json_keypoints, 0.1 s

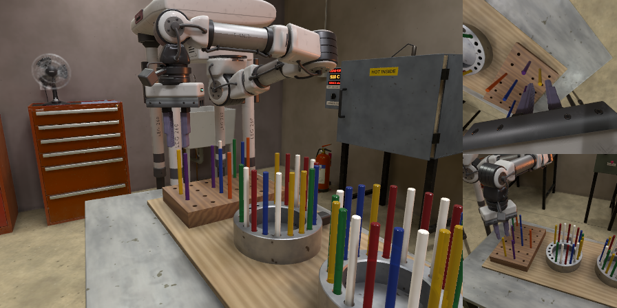R 563 -284 164, 0 0 -100, -62 -79 0, 22. Base. Camera 1190 -480 289, -86 45 -23, 46 89 -2
{"arm": {"points": [563.2, -283.6, 284.0, 575.7, -266.9, 163.9, 549.7, -300.2, 164.0]}, "base": [0.0, 0.0, 0.000]}

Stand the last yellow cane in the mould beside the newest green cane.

{"arm": {"points": [563.2, -284.6, 276.0, 575.7, -267.9, 155.9, 549.6, -301.2, 156.0]}}
